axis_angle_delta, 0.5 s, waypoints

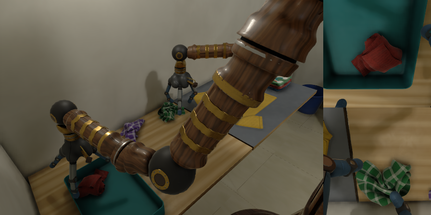R 711 -60 120, 1 0 -100, 71 70 1, 78, tips 0 -48 179, 146 0 158, 0 50 179, -143 0 161. L 606 547 120, 0 0 -100, -71 70 0, 195, tips 0 110 179, 145 0 158, 0 -110 179, -146 0 157. Base. Camera -43 625 778, 67 -48 -57, -63 -78 -8

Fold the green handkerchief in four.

right position: 2.3 -0.9 -3.5; rotation: -0.08 0.23 -0.97 1.7; gripper: 5.8; thumb: 0.0 1.2 0.0; index: 0.0 0.0 0.0; middle: 0.0 -0.9 0.0; ring: -0.3 0.0 -0.3
left position: 0.0 0.0 0.0; gripper: 19.5; thumb: 0.0 0.0 0.0; index: 0.0 0.0 0.0; middle: 0.0 0.0 0.0; ring: 0.0 0.0 0.0
base: 0.0 0.0 0.0
